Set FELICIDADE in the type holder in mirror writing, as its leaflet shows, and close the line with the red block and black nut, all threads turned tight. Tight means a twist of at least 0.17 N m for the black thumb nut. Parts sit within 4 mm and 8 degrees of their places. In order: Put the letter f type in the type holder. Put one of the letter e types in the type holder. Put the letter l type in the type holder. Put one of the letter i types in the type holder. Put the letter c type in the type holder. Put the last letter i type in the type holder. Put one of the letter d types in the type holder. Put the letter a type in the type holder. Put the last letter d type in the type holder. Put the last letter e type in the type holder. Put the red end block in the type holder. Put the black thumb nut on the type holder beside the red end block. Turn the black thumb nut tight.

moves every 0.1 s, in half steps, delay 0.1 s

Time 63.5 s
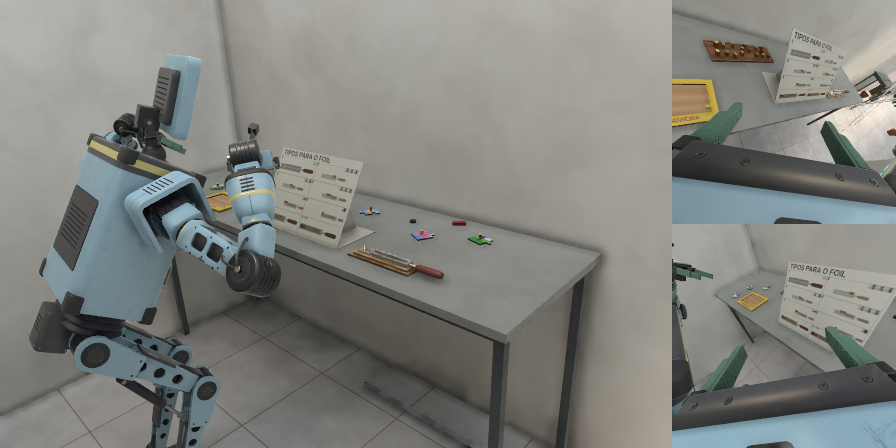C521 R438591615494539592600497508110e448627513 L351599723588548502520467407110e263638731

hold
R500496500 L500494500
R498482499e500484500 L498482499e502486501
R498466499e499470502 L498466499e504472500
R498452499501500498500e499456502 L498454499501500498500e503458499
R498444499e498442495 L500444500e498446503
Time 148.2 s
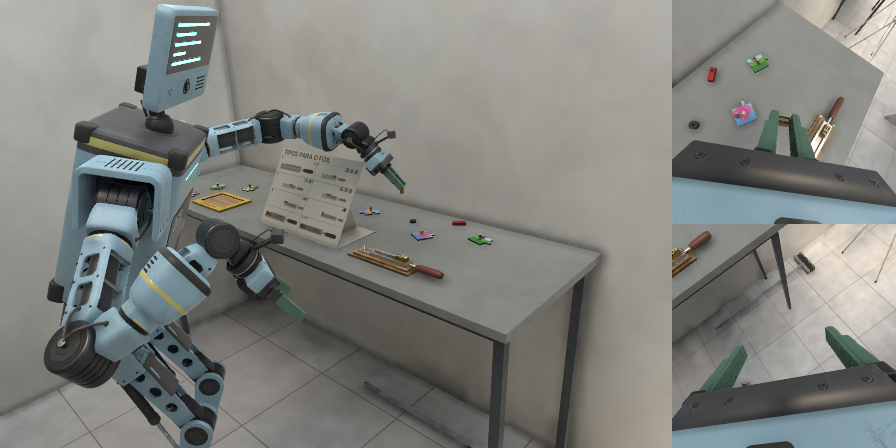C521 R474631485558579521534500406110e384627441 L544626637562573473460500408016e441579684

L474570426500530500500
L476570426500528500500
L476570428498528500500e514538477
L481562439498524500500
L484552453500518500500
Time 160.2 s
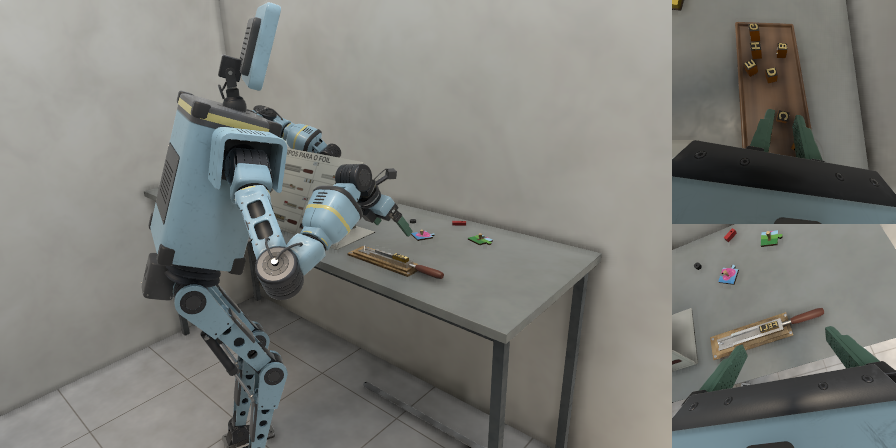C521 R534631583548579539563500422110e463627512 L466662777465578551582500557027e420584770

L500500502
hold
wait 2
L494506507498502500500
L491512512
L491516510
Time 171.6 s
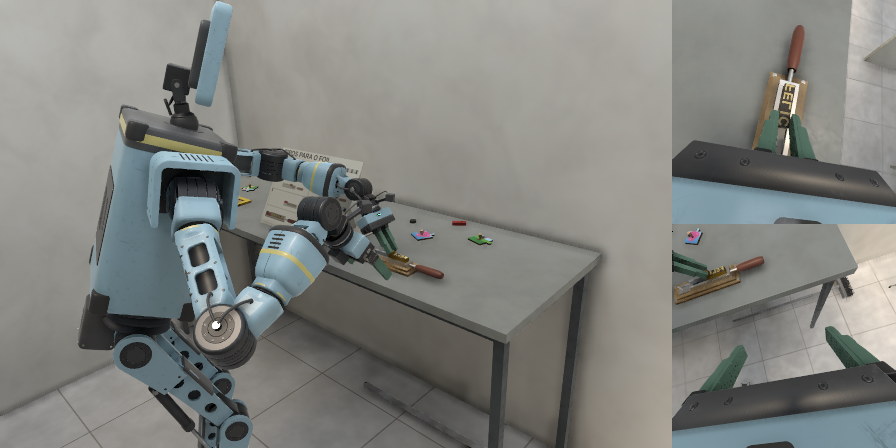C521 R515631522547579539564500423110e445627450 L534663609543579457430499429016e441603662

L500508500
L500504500
hold
hold
L500500500500500500511
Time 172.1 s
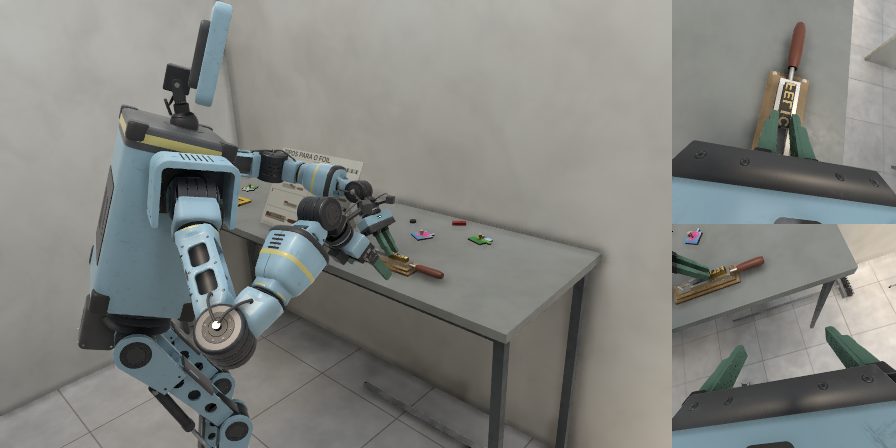C521 R515631522547579539564500423110e445627450 L534664609543579457430500429016e441604662

hold
hold
hold
L500496500
L499480502
L500456506
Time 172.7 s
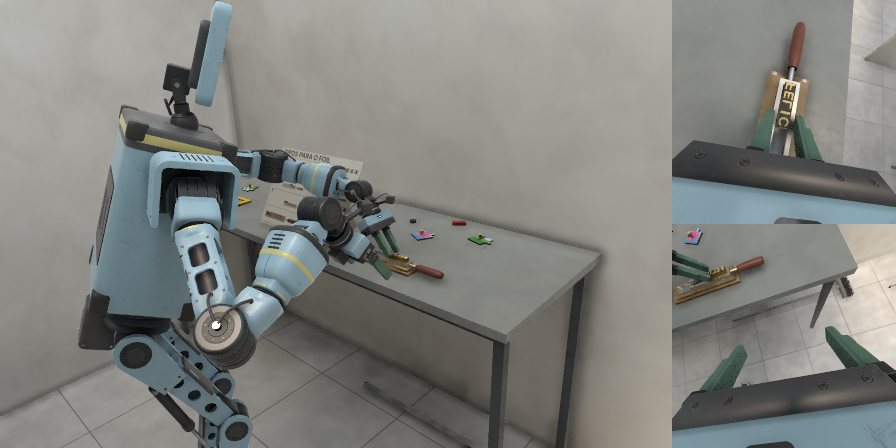C521 R515631522547579539564500423110e445627450 L534664609543579457430499429027e441603662

L498430516
L495414526500498500500
L495404536500496500500
L493404542500496500500
L492404545500496500500
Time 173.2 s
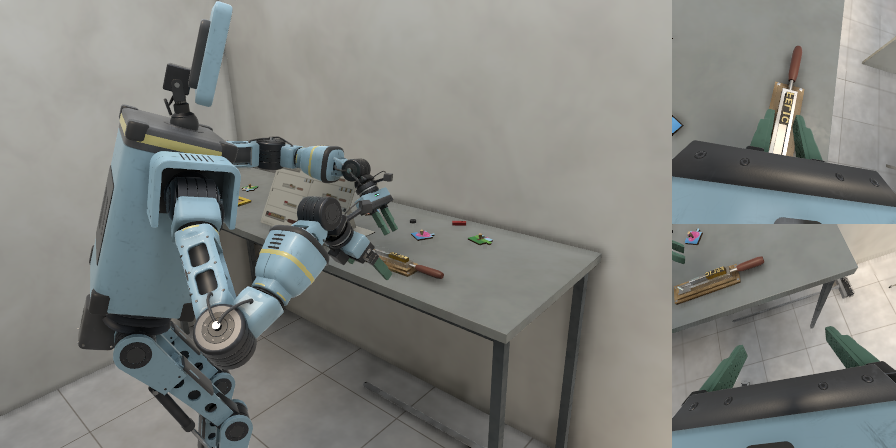C521 R515631522547579539564500423110e445627450 L533643615544579458431500427027e439591672

L491404547500496500500e482444535
L491406547500496500500e482444530
L491406549500496500500
L491408549500496500500
L490408551500496500500
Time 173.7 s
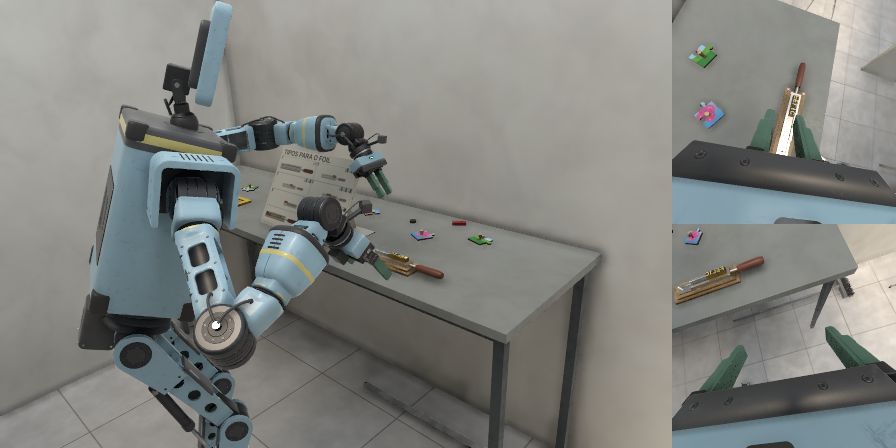C521 R515631522547579539564500423110e445627450 L531617628546579459434500425027e434577680

L489410555500494500500
L488412559500494500500
L487414563498494499500
L488418567498494499500
L487424571500492500500
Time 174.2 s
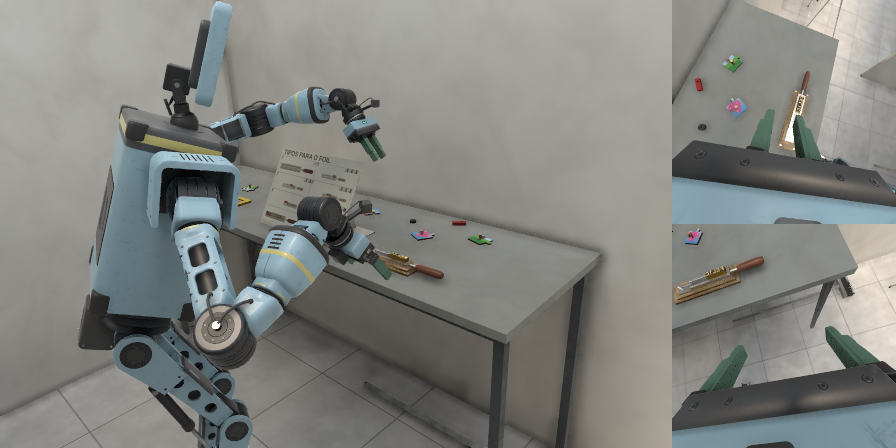C521 R515631522547579539564500423110e445627450 L528593644549578461438500421027e428567685

L484428574500492500500
L483432580500492500500
L481442586500492500500
L478454591500490500500
L472468596501490498500
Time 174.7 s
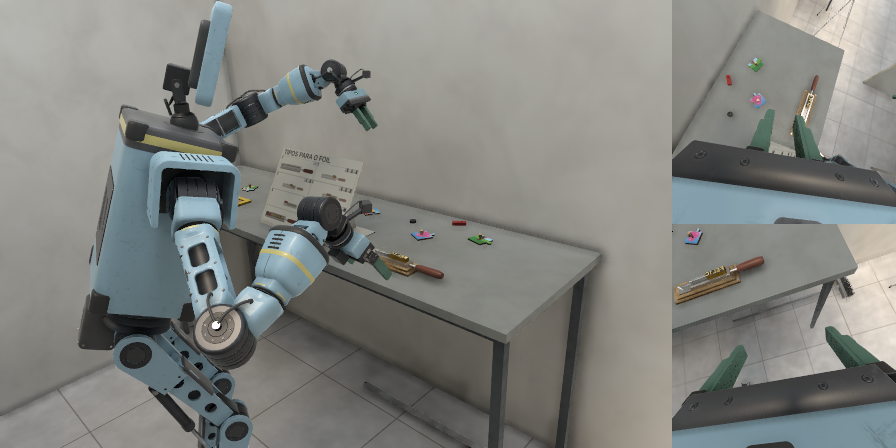C521 R515631522547579539564500423110e445627450 L523576665552578465444500417027e422560688

L468488597501490498500
L461508597500490500500
L459528592498488499500
L456542586498488499500e444524547
L454554579500490500500e442526545
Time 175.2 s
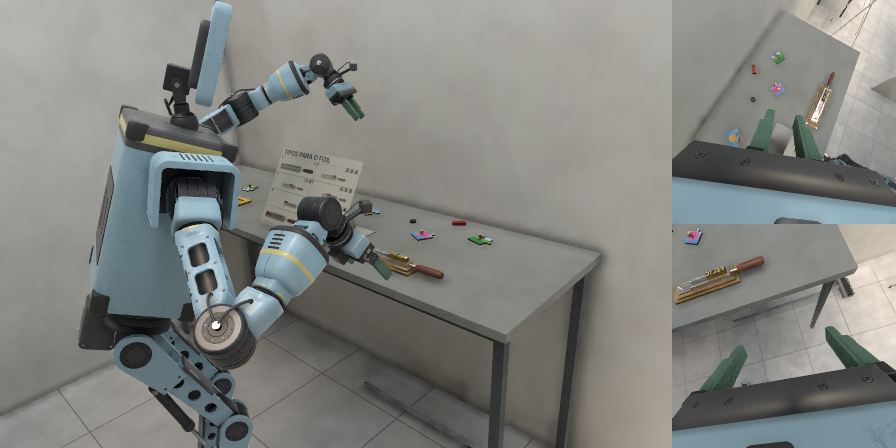C521 R515631522547579539564500423110e445627450 L514577691556577470453499412027e410563699

L454560572501492498500
L455568569501492498500
L456572565500492500500
L458570557500492500500
L462566548500494500500
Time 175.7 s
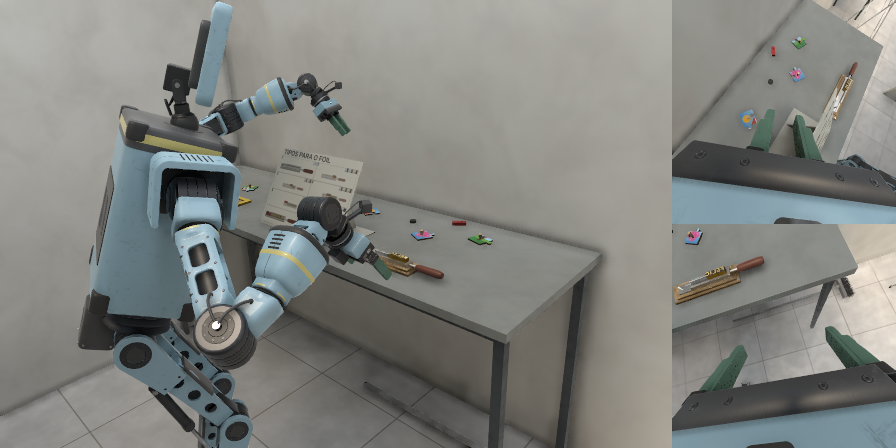C521 R515631522547579539564500423110e445627450 L501594710559577475460500408027e395573709

L470552535500496500500
L479534523
L491514510500498500500
hold
hold
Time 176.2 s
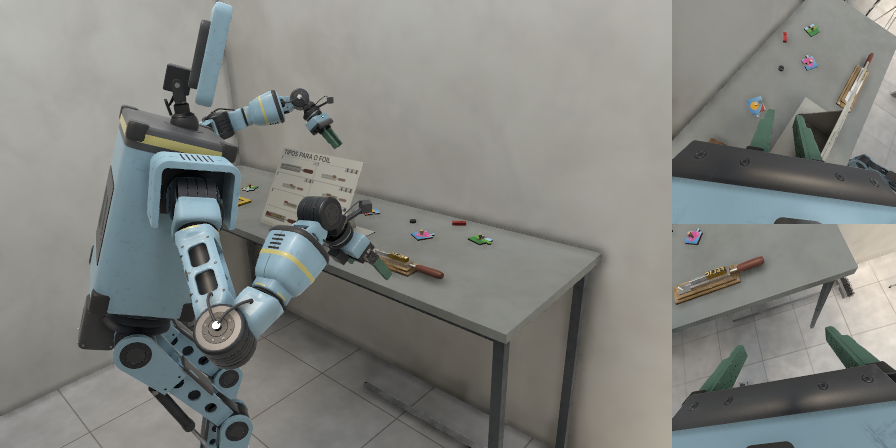C521 R515631522547579539564500423110e445627450 L495604716560577477463500407027e389577711

hold
B503503500
B509509500
B516517500
L502506507 B523524500
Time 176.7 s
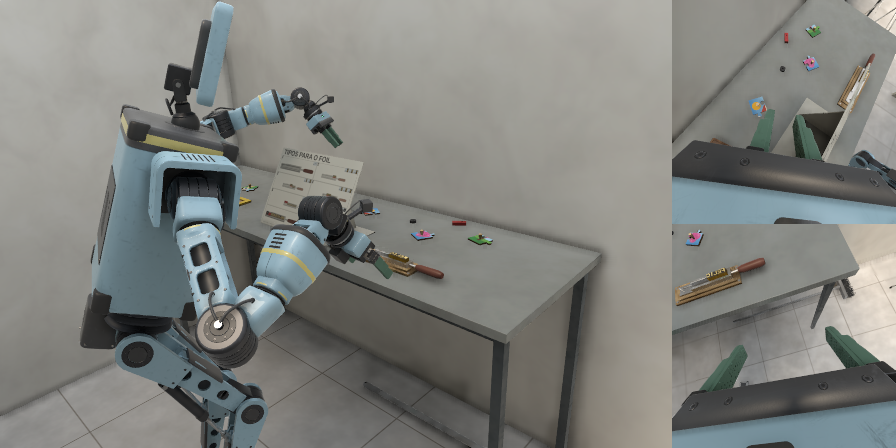C521 R516631526547579540564500423110e447627455 L497603720560577477463501407027e391577715

B528529500
B531532500
B532532500
B530531500
B527528500
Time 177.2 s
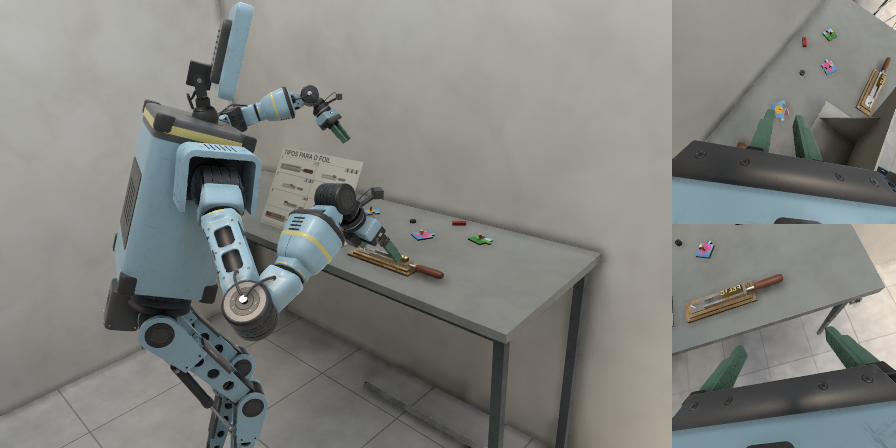C521 R524631549547579539564500423110e455627476 L505604743560577477463500407027e399577737

B522523500
B516516500
B508508500
hold
hold
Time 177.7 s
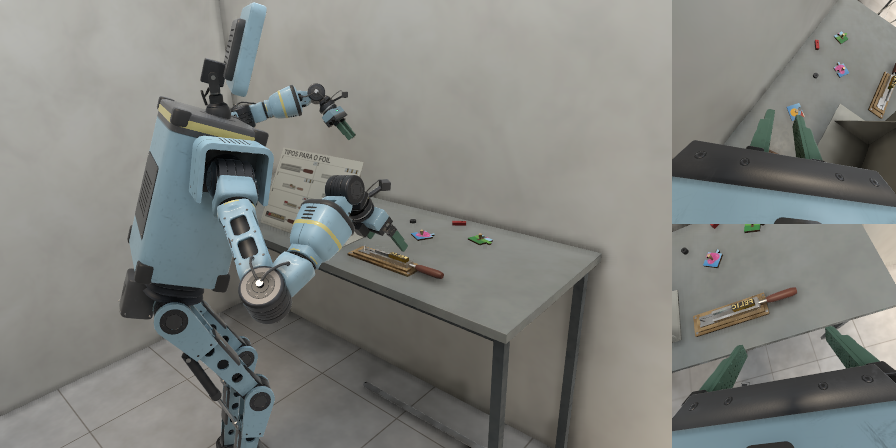C521 R528631559547579539564500423110e458627486 L508604753560577476463500407027e402577747

hold
hold
hold
hold
hold
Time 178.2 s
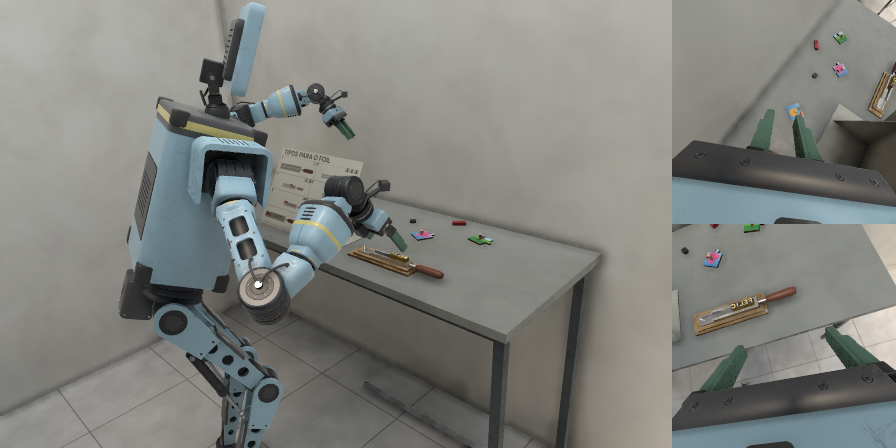C521 R528631558547579539564500423110e458627486 L508604752560577477463500407027e402577747

L491514504
L483532510500498500500
L471554515500496500500
L462568519500494500500
L454580523499494498500
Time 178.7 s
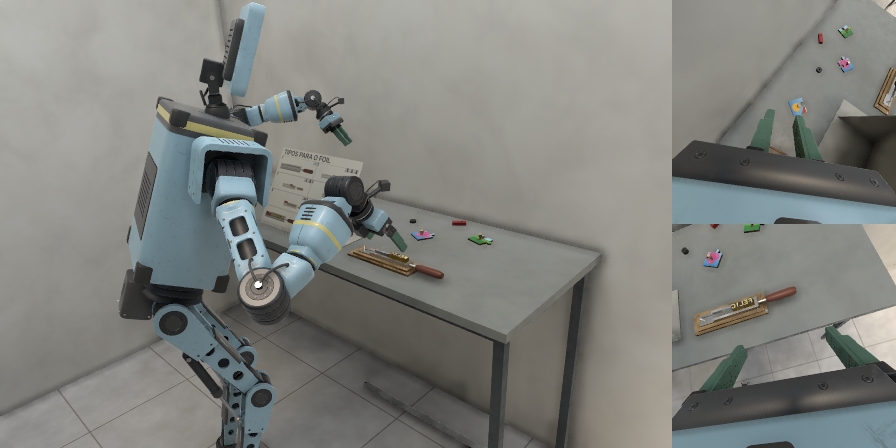C521 R528631558547579539564500423110e458627486 L502614755560577478466500406027e395582749

L452584524499494498500
L452586524500494500500
L454586523500494500500
L452588524498492499500
L453586522498494499500
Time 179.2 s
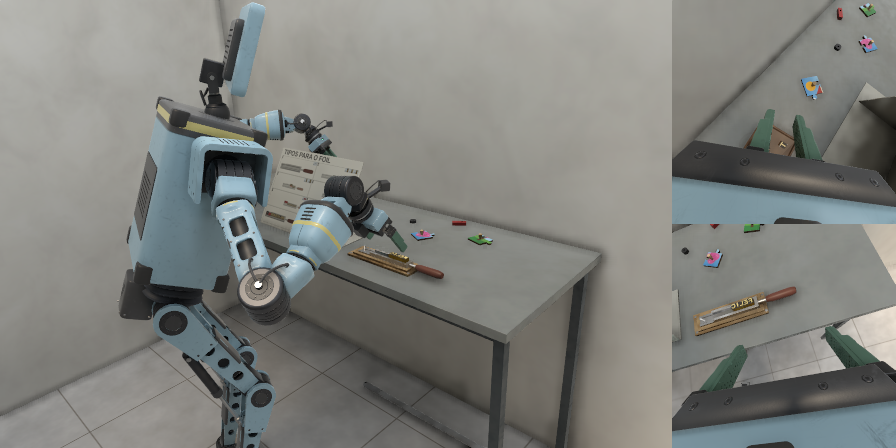C521 R528631558547579539564500423110e458627486 L490637761562576481472500404027e382590750

L457580522501494498500
L464574519
L471566515500496500500e486508498
L478556511500496500500
L485546508
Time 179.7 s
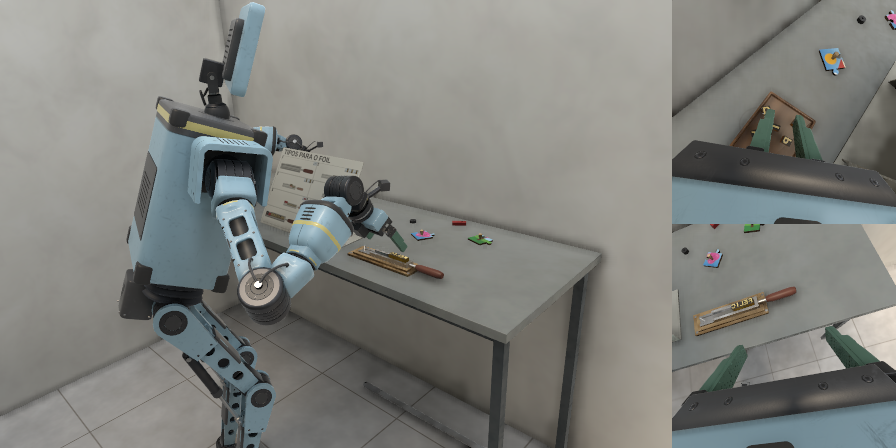C521 R528631558547579539564500423110e458627486 L481656766564575484476500403027e376593749

L488542505
L495522503
hold
hold
L506506500499498502500
L513514499498496501500
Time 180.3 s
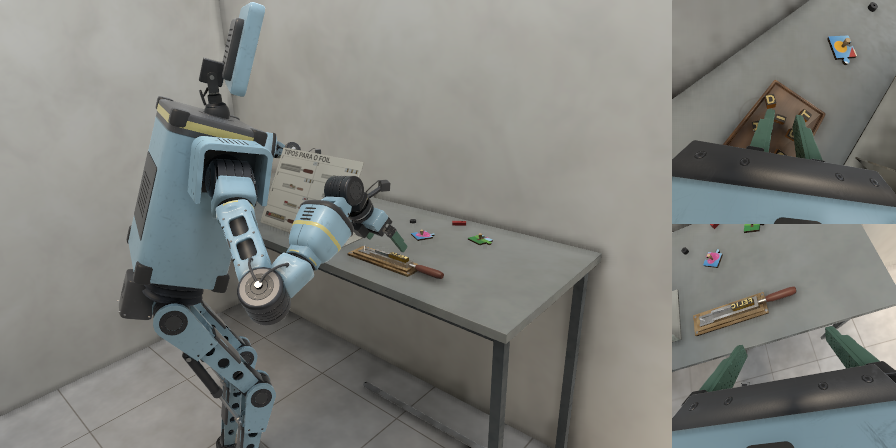C521 R527631558547579539564500423110e458627486 L479662767564576485476500403027e376595749

L513516499
L507516498
L502514501
L500514500
L500510500
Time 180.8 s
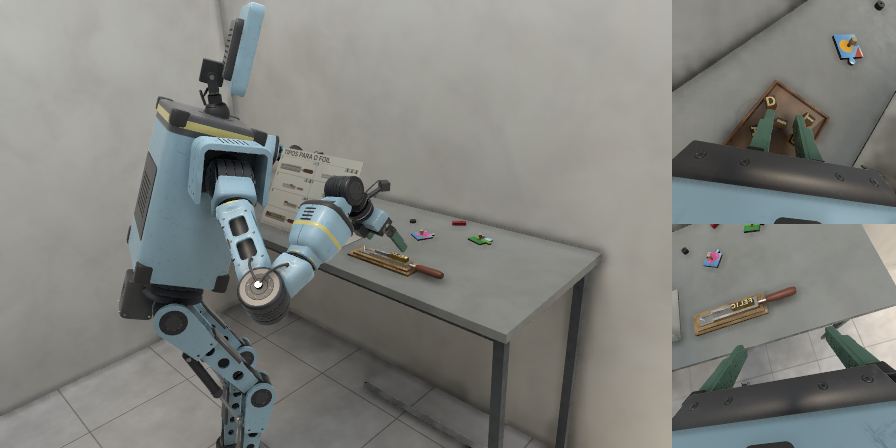C521 R527631558547579539564500423110e458627486 L481666767563576485478499403027e379597749

hold
hold
L500500500500500500481
hold
hold
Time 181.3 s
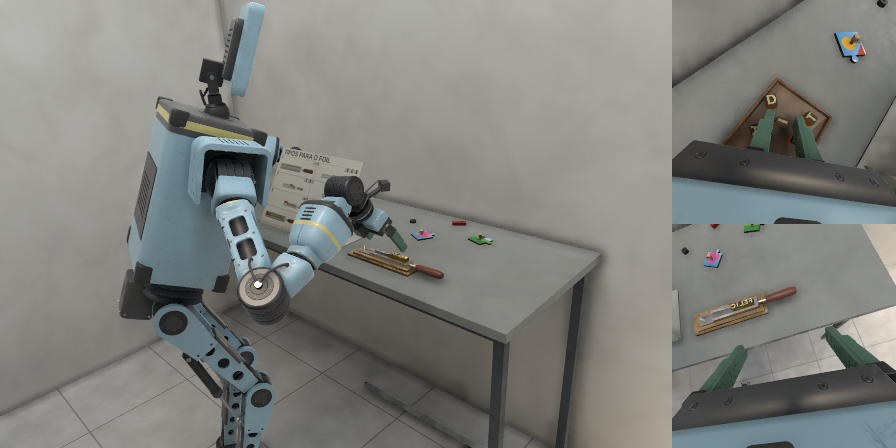C521 R527631558547579539564500423110e458627486 L481667767563576485478499403017e379598749

hold
hold
hold
L501484498
L502464499
L507438496
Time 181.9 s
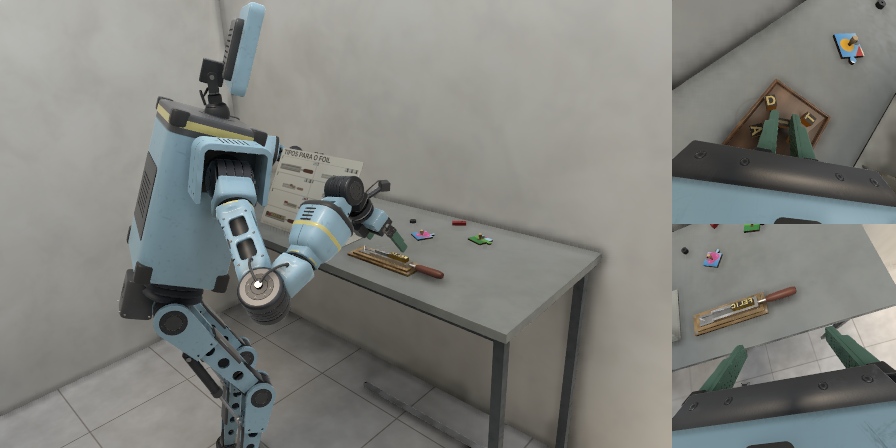C521 R528631558547579539564500423110e458627486 L481663766563576485478499403016e378596749

L514420493500502500500
L524410488500504500500
L531408484500506500500
L541410480500506500500
L546412477502506501500
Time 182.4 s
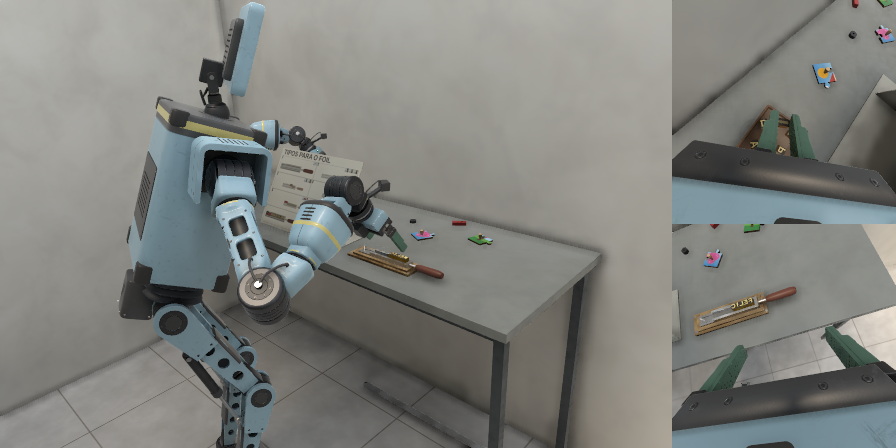C521 R527631558547579539564500423110e458627486 L488640763563576483474499403016e380590750

L546416475500506500500e541472501
L548414476500508500500
L548414476500508500500
L548414476500506500500
L546420477500506500500
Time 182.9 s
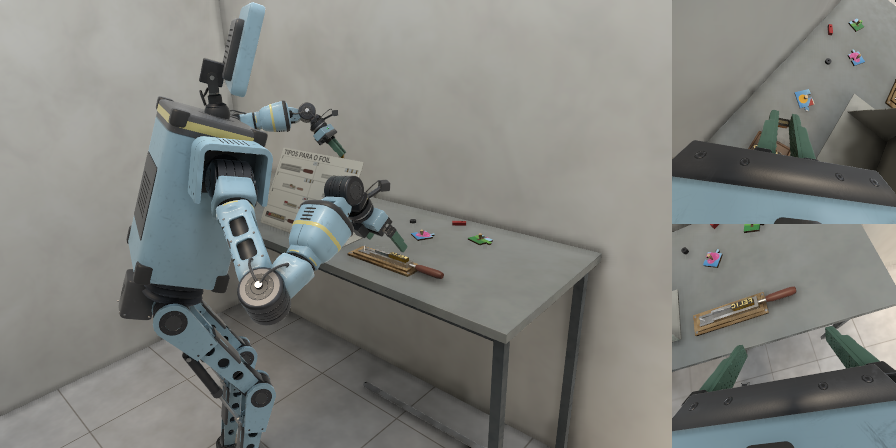C521 R528631558547579539564500423110e458627486 L501617756562576479468499405016e393583749

L541426478500506500500
L531442484500504500500
L522460489
L512480495501502498500
hold
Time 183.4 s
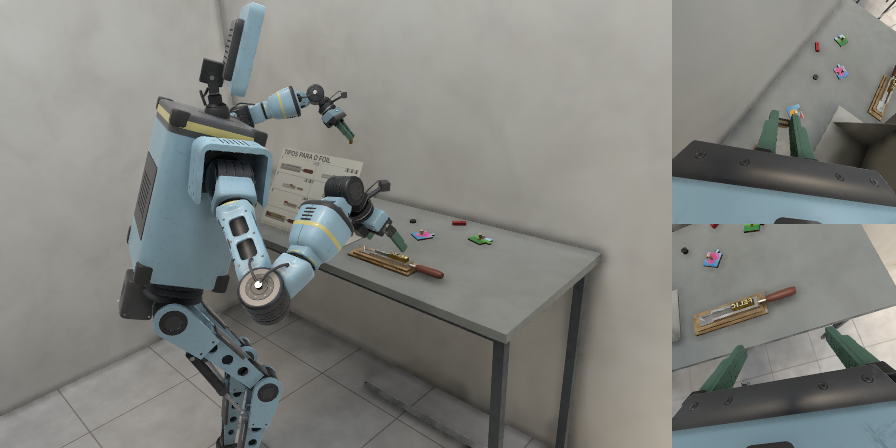C521 R528631558547579539564500423110e458627486 L509604753561576477465500406016e402578747

hold
B499499500
B496496500
B489489500
B482481500
L498494493 B475475500
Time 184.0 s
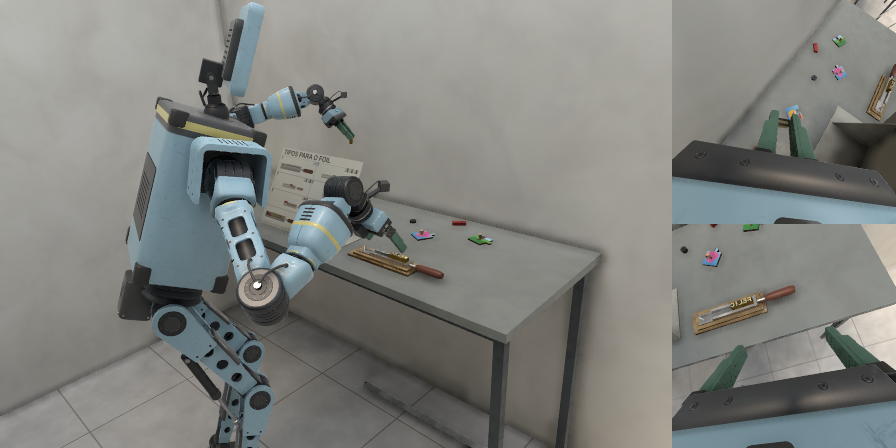C521 R526631555547579539564500423110e456627481 L507605750561576476465499407016e400578741

B471470500
B469468500
B469468500
B471470499
B475475499
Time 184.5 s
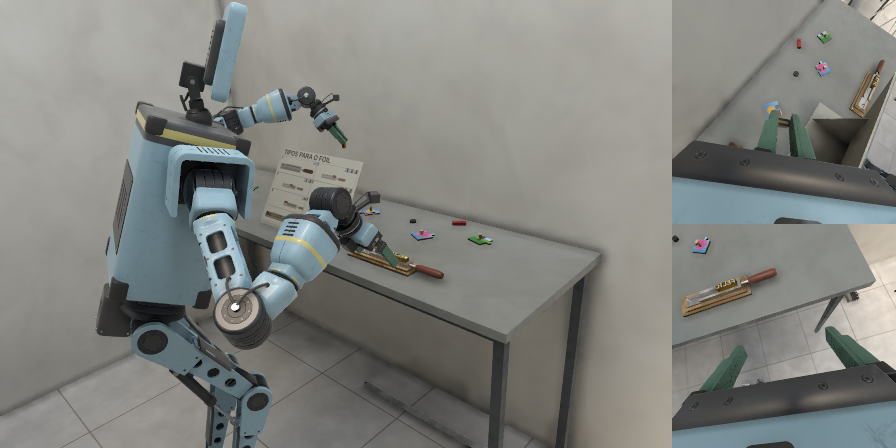C521 R519631533547579539564500423110e448627459 L500604727561576477465500407016e393578719

B481481500
B488488500
hold
hold
hold
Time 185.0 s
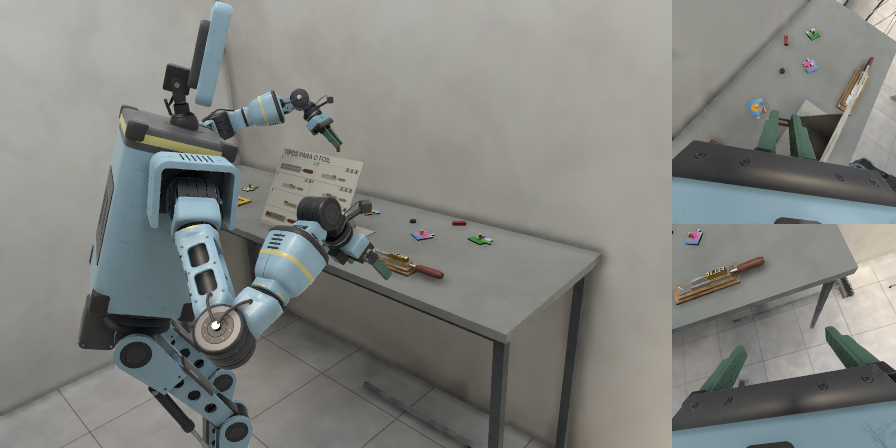C521 R515631523547579539564500423110e445627451 L496603717561576477464500407016e390578712

hold
hold
hold
hold
hold
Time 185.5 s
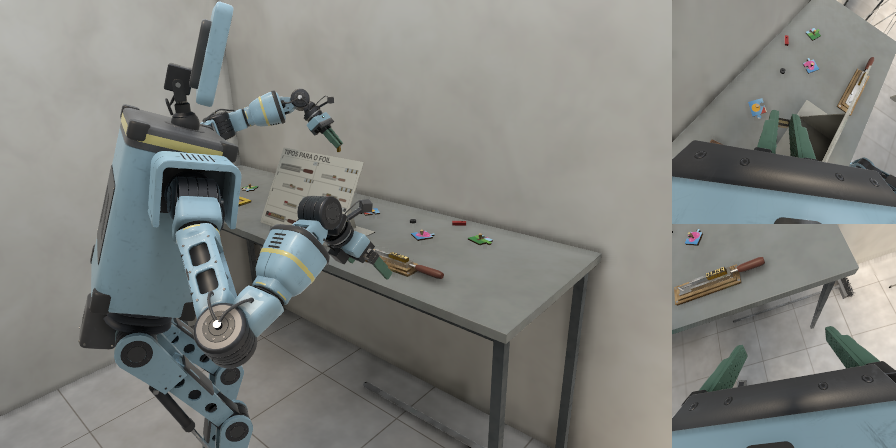C521 R515631523547579539564500423110e445627451 L497604718561576477464500407016e390578712

hold
L499498498
L495486488
L488470474500502500500
L482454452500504500500
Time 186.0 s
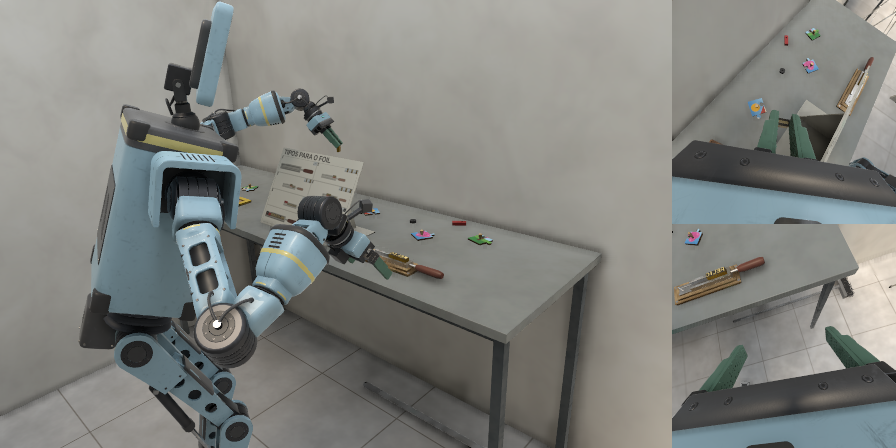C521 R515631523547579539564500423110e445627451 L496602716561576476464500407016e389577712

L479446432500506500500
L481450414500508500500
L487462401500510500500
L495482395499512502500
L504500391499514502500
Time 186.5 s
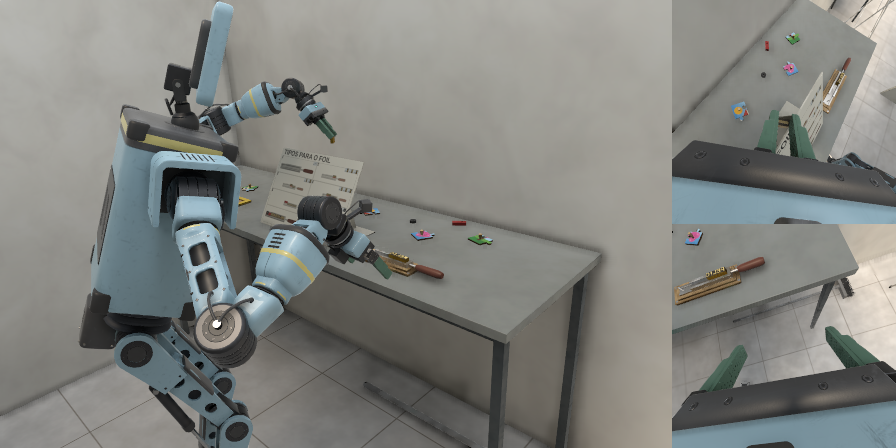C521 R515631523547579539564500423110e445627451 L492590695560575473458500409016e386573712

L510516391500514500500e522496494
L513526396500512500500e529496491
L517534399500512500500e536502489
L520542400500514500500e543510487
L523548405500514500500e548512484
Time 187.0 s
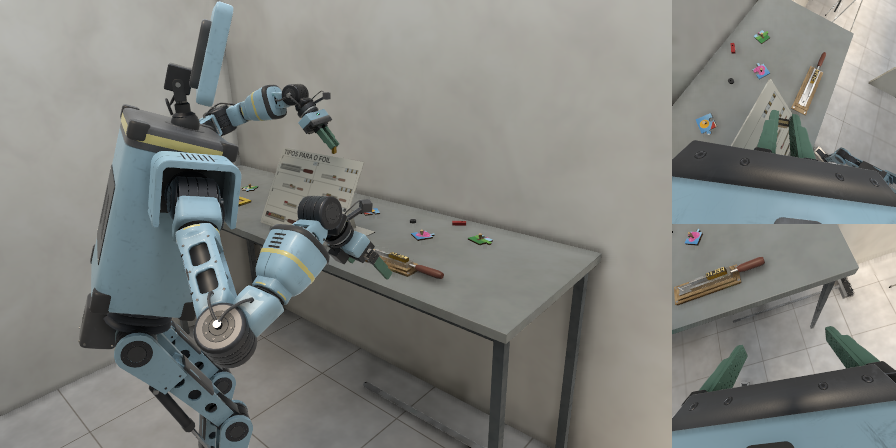C521 R515631523547579539564500423110e445627451 L495596666556576466447500415016e395574710

L525554407500512500500e551512480
L526554410498510499500
L530556409498512499500
L533560414500512500500
L536562419501510498500
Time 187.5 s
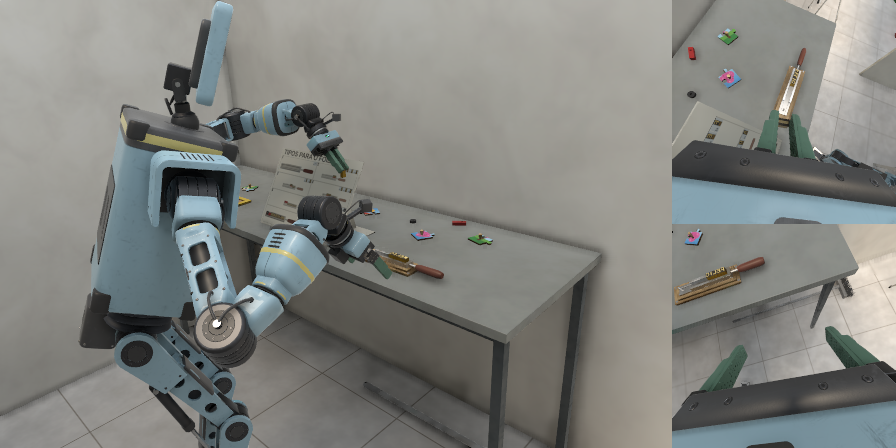C521 R515631523547579539564500423110e445627451 L502611641551576459438499422016e411578703

L541566424501508498500
L546568429500508500500
L549574439500508500500
L554578446500506500500e553536448
L557582455
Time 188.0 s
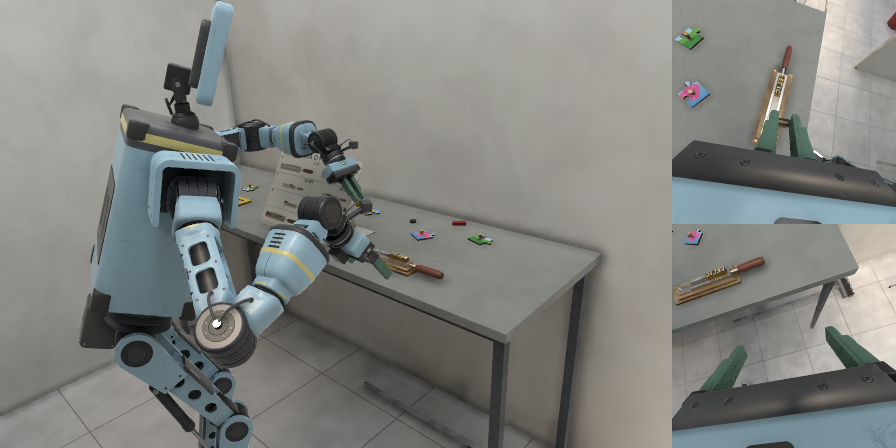C521 R515631523547579539564500423110e445627451 L514630622547576455432500427016e427588690

L559580464500502500500
L553574473498502499500
L543564480499502498500
L533556486
L524550488
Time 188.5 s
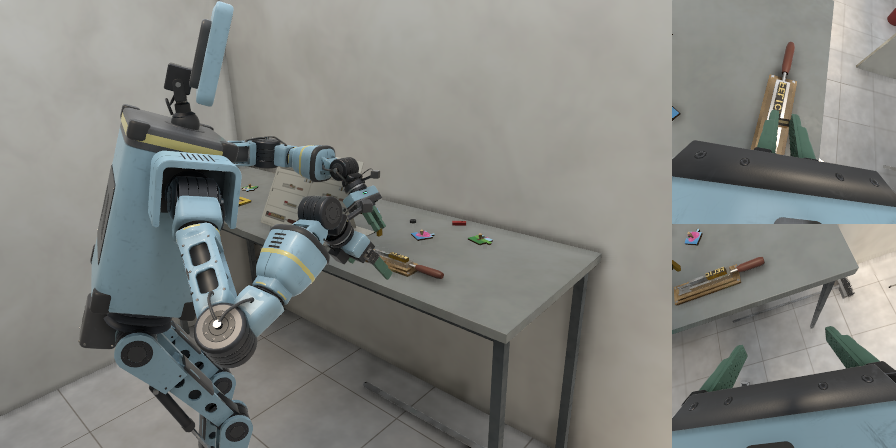C521 R515631523547579539564500423110e445627451 L528649614546576454430500429016e436599676

L517544492500500500500
L512538495
L505524497
hold
hold
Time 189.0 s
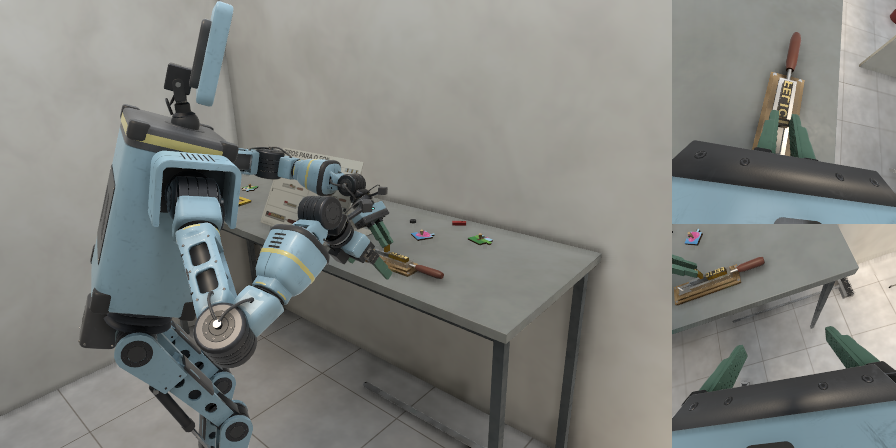C521 R515631523547579539564500423110e445627451 L531659612547576454430500429016e437604671

hold
L502502501
L504506499502502501500
L505510497
L503510497
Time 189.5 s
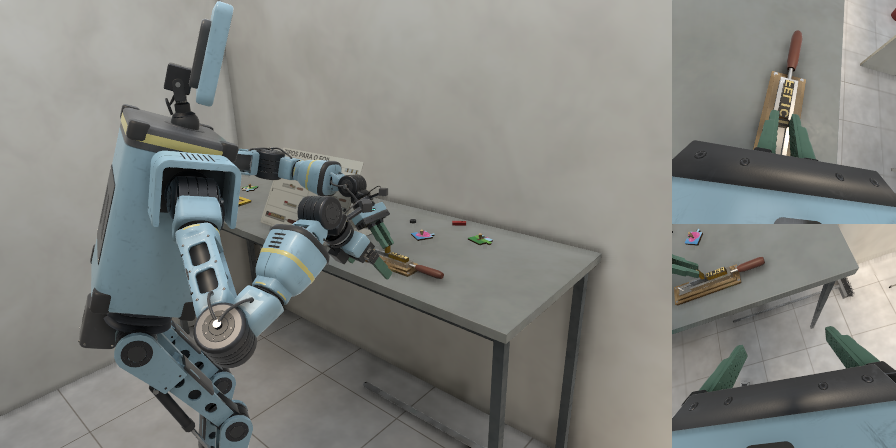C521 R515631523547579539564500423110e445627451 L531660612546576454429500430016e438604670

L502510499
L502510499
L503510497
L502510499
L502510501
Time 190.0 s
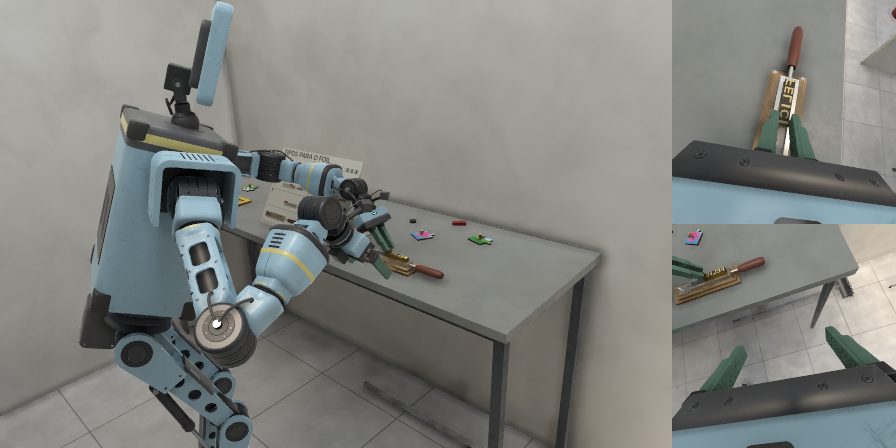C521 R515631523547579539564500423110e445627451 L532662611546576454429500430016e438606668

L502510501
L502508501
hold
hold
hold
L502500501500500500511
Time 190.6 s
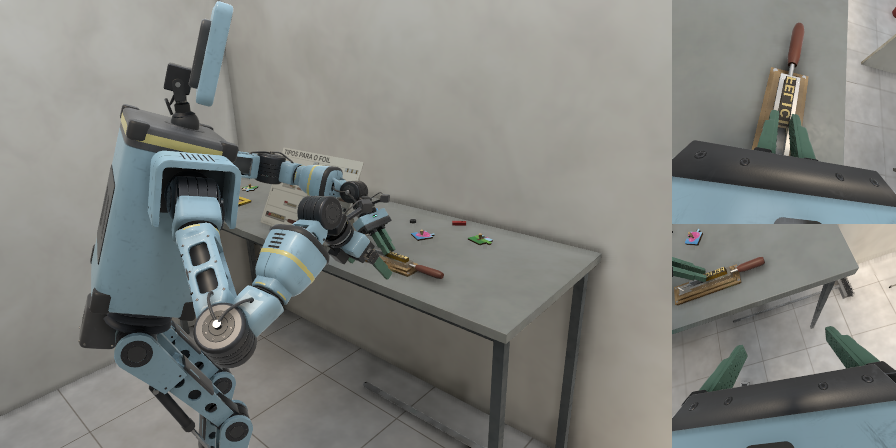C521 R515631523547579539564500423110e445627451 L532664611546576454429500430016e438607668

hold
hold
hold
L498492499
L496476501
L483458508500498500500
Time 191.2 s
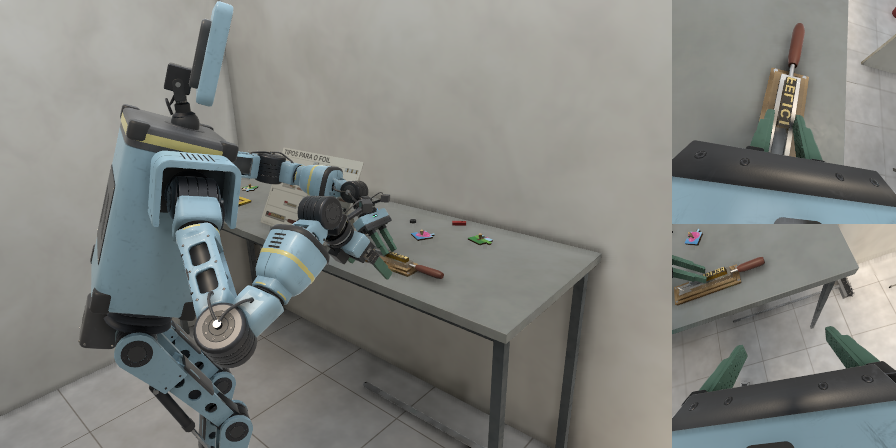C521 R515631523547579539564500423110e445627451 L532663611546576454429500430027e438606669

L463444515500496500500
L443440526500496500500
L430446531500496500500
L420452535500494500500e448458577
L416456536500494500500
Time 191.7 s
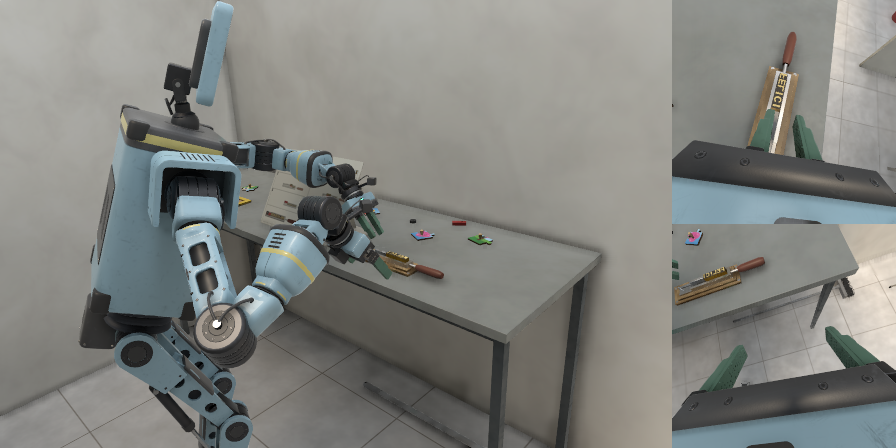C521 R515631523547579539564500423110e445627451 L519649617548576456432500427027e428595687

L414456535500494500500
L414458535499494502500
L416458536499494502500
L416460536499494502500
L416458536500494500500
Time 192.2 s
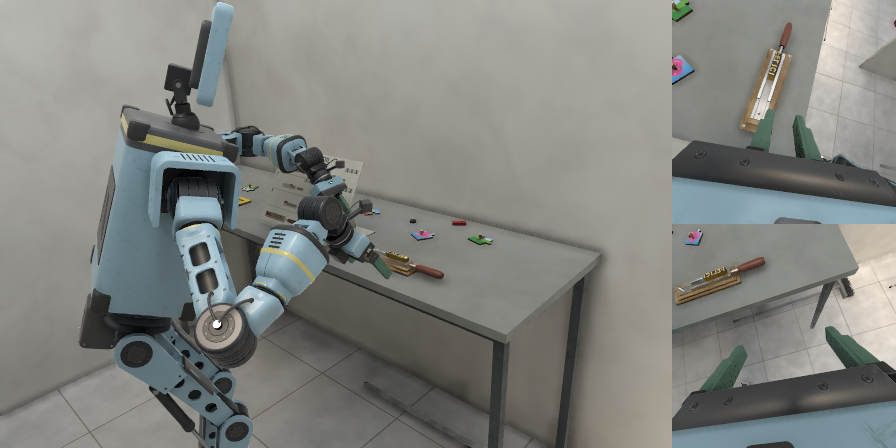C521 R515631523547579539564500423110e445627451 L496637626551576459436500423027e411588703

L414458535500494500500e423472542
L414458537500494500500
L414458537499494502500
L418460534499494502500
L423462531500496500500
